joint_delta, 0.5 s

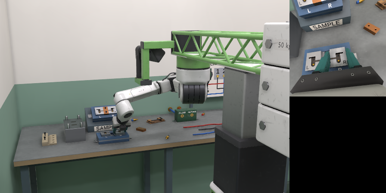R joints 18 86 -104 116 -144 89 104, 792 229 875, 71 0 -71, 0 -100 0, 50. Torso joints 377. Base. Camera -884 575 1455, 93 -28 -22, -29 -96 -1

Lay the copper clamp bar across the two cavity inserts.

R501501500501501500499514 B500500500
